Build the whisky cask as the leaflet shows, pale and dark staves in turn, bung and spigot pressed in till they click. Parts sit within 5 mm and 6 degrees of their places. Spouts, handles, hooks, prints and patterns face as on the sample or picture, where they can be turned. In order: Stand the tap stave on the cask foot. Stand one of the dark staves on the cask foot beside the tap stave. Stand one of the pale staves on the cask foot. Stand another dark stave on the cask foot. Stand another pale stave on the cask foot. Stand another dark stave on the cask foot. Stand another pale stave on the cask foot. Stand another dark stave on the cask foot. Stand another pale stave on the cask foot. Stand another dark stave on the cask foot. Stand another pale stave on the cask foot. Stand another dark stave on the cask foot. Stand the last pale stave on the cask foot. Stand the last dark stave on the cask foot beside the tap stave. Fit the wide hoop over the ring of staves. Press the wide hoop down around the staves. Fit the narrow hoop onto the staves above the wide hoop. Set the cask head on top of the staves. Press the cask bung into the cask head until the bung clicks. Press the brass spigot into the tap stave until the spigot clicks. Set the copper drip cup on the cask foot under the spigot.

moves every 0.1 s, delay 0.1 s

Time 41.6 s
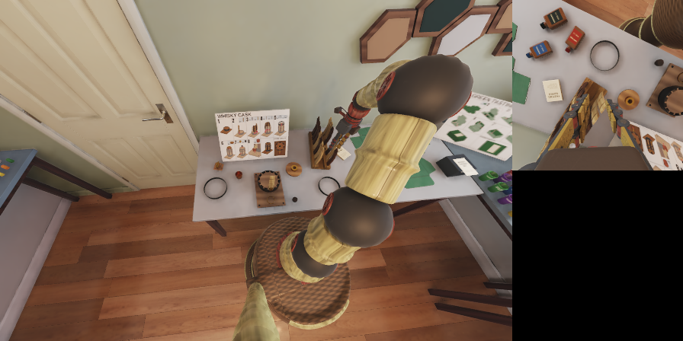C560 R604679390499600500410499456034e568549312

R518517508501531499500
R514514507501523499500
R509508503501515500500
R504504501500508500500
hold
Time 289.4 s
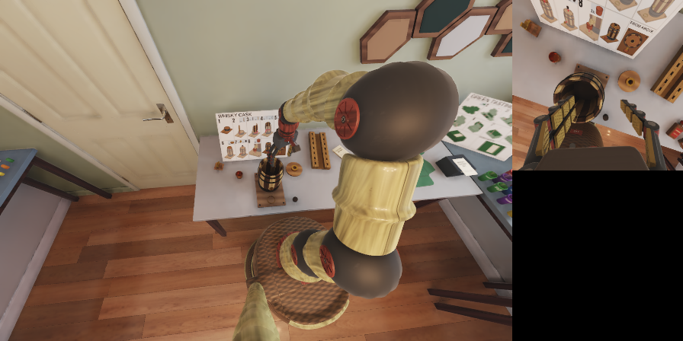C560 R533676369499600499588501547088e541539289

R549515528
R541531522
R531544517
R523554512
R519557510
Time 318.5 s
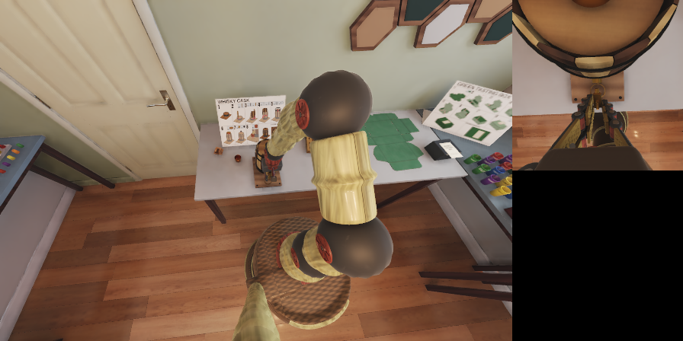C560 R520712361499599510600500509015e533551306

R501499509
R501499510
R500498507501500501500
hold
hold
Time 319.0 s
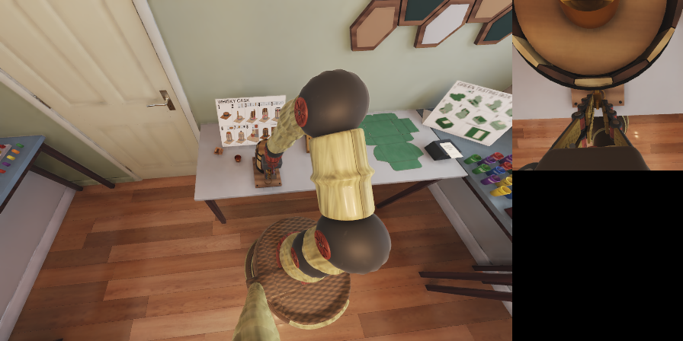C560 R520712364499599510600500509015e533552308

hold
R501498504
R500497509
R500497510
R500497509
R500496509
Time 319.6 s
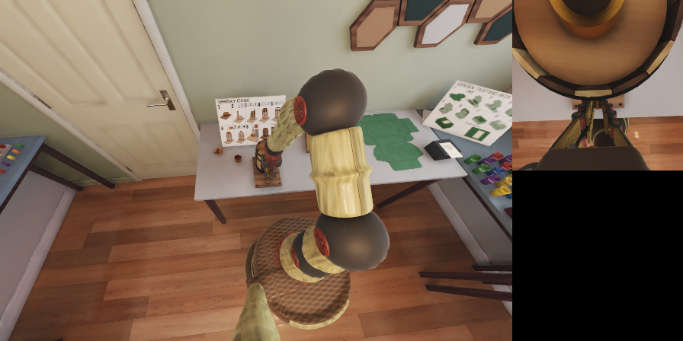C560 R519712366498600510600501509015e533552309

hold
hold
R500498505501500500520
R501498502
R501499501
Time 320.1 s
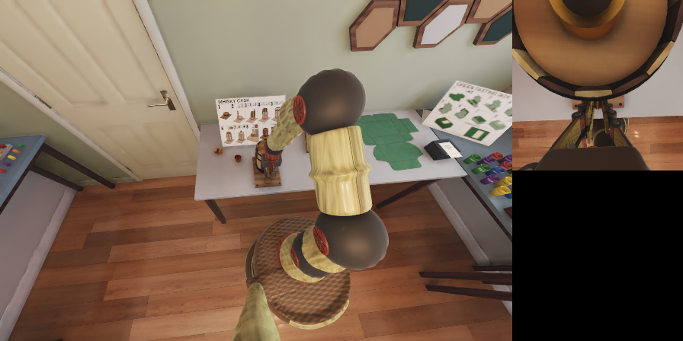C560 R519712367499600509600501510015e533553311

hold
hold
hold
hold
hold
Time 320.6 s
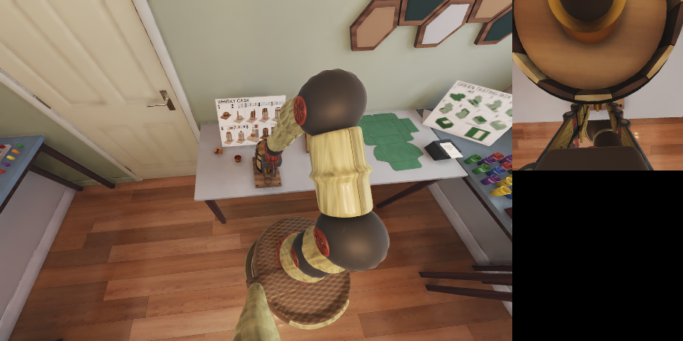C560 R519712367499599510600501509035e533552309

hold
hold
R501491494500500500529
R502482488
R502472482
R501470480
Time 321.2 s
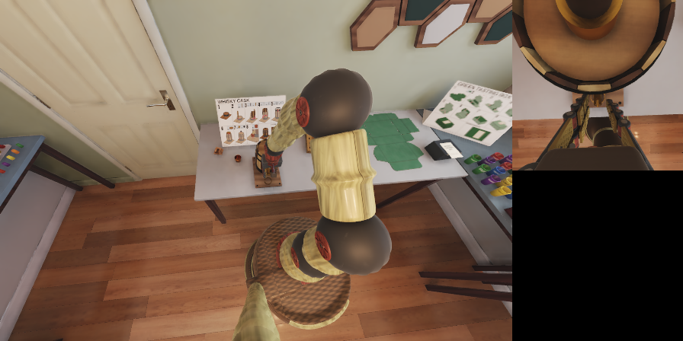C560 R520709364499599510600500509035e534550305

R492476484
R480486490501500500500
R465496498
R455503503501500500500
R448508509502500501500
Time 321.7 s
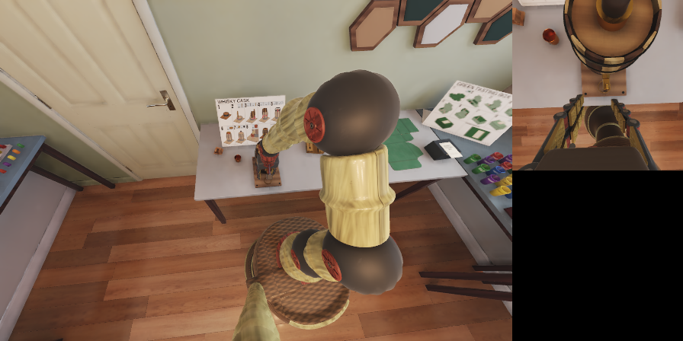C560 R511700359499599512600500509061e532545295

R446510514
R450511524502500501500
R457513535502500501500
R467514546
R476515553
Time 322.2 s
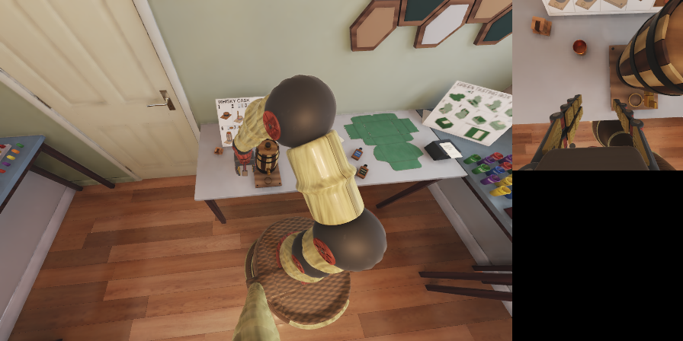C560 R486705369500599515600499509064e518552305

R482514556
R485514555
R487513550
R489515541
R493518529
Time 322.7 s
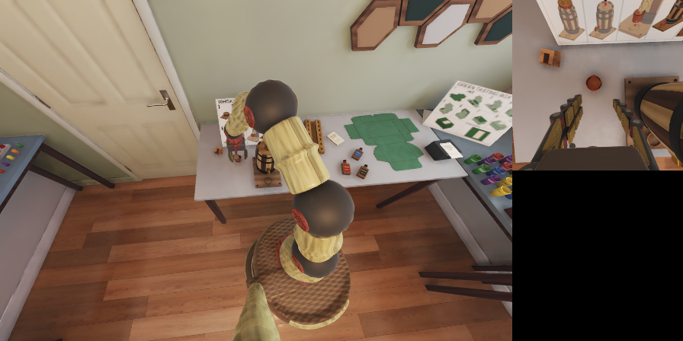C560 R475713395499599514600500509064e510566324

R497521516
R500516507
R502509502
R502502500
hold
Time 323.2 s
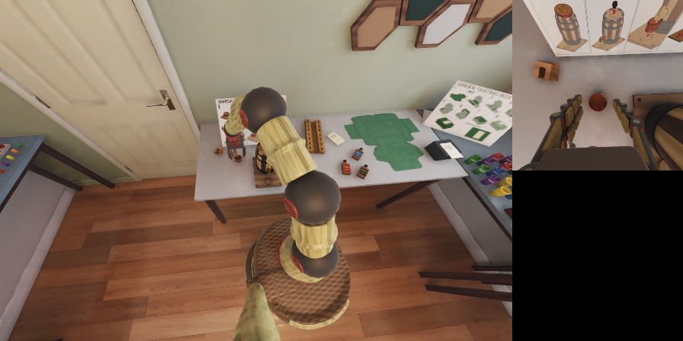C560 R473722403499599515600500509064e507575331

hold
hold
hold
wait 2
R501505499500500500474
R501511499
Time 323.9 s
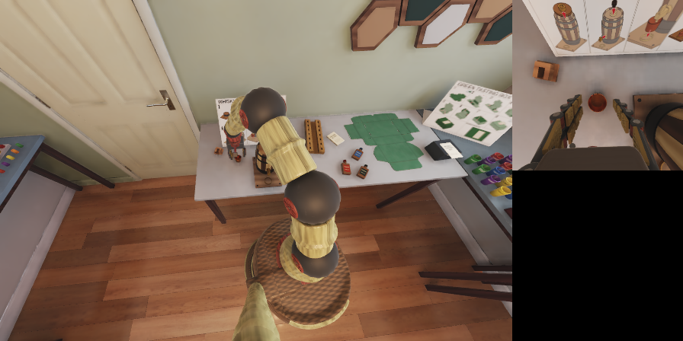C560 R473723403498599515600500509065e507575331

R501516499
R500514499
R501510498
R501504499
R501500500
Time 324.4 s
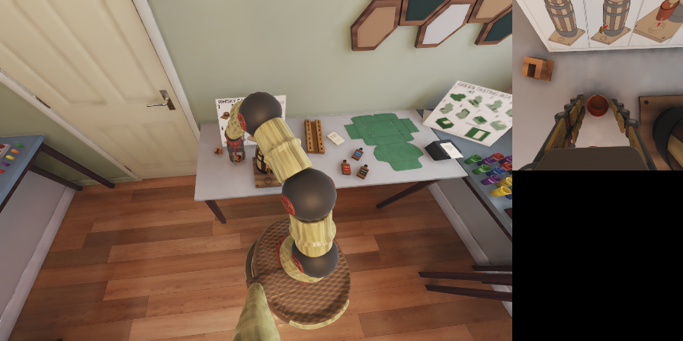C560 R473730403499599515600500509050e506580334

hold
R501499500501500500496
hold
hold
R501490499
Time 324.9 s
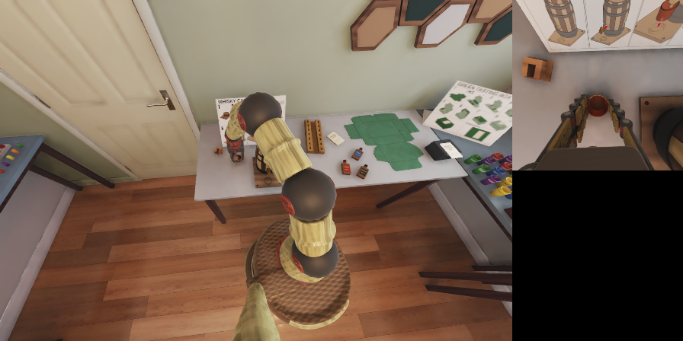C560 R473730403499599516600500509040e505580334

R501481497
R503474491
R507477481
R511483469
R514491459
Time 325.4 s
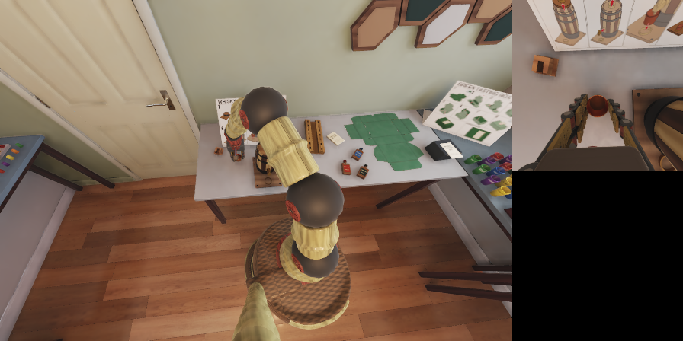C560 R474721398498599517600500509040e508573329

R517495450499500500500
R519495445
R521494443
R525495444
R534496452
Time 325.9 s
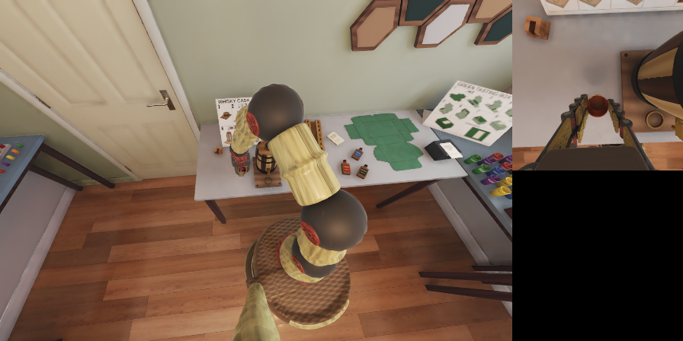C560 R483719372498599517600500509040e512562315

R544497460
R551498467
R553499470
R551499472
R548500476
